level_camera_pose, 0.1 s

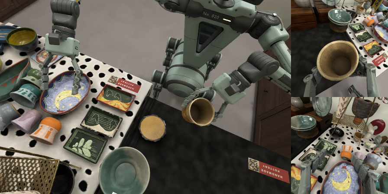R -241 444 266, -11 63 -77, -99 -2 12, 87. L 212 477 208, -59 73 -34, -74 -31 60, 80. Camera 628, 8 87 49, 100 -9 0
R440611317489563423401498512087 L553619302441573466426469560080

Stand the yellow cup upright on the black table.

R431619311478563426403490521087 L556627299447571454423482561070
